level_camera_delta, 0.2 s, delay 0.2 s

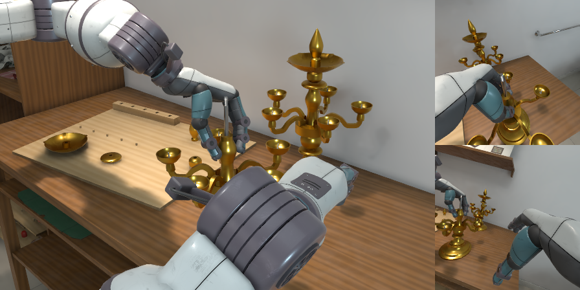R 96 386 566, 3 86 52, 65 -41 64, 119, tips 21 -14 152, 30 130 154, 6 130 155. L 6 423 894, 22 92 -33, -76 -5 -64, 28, tips 21 -32 153, 34 -81 155, 9 -81 154. Base. Camera 664, -1 42 91, 100 3 0

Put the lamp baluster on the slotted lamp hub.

R499500500t500500500i500500500m500500500 L499503501500500500502t500501500i500499500m500499500 B500500500
